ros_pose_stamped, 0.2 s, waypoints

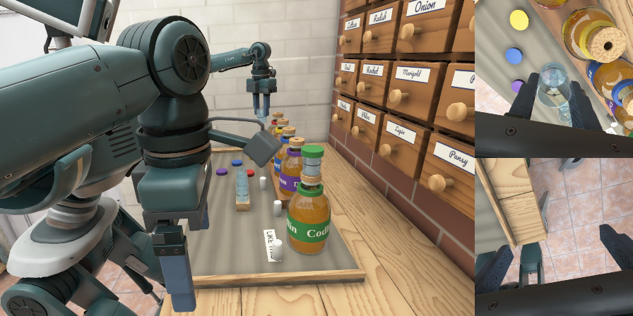R 310 -318 234, 0 0 -100, 0 -100 0, 110. L 452 388 241, 0 0 -100, 65 -76 0, 37. Base. Camera 371 -546 443, -2 93 -38, 100 0 -5
right_pose: {position: {x: 0.3098, y: -0.3180, z: 0.2338}, orientation: {x: -1.000, y: 0.000, z: 0.000, w: 0.000}}
right_gripper: {position: 0.1100}
left_pose: {position: {x: 0.4518, y: 0.3882, z: 0.2409}, orientation: {x: 0.939, y: 0.344, z: 0.001, w: 0.002}}
left_gripper: {position: 0.0373}
base: {forward: 0.0000, left: 0.0000, turn_left: 0.000}

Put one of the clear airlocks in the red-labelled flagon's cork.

right_pose: {position: {x: 0.3098, y: -0.3181, z: 0.2335}, orientation: {x: -1.000, y: 0.000, z: 0.000, w: 0.000}}
left_pose: {position: {x: 0.4776, y: 0.4254, z: 0.2679}, orientation: {x: 0.949, y: 0.315, z: 0.004, w: -0.004}}
left_gripper: {position: 0.0349}
base: {forward: -0.0001, left: 0.0000, turn_left: 0.000}
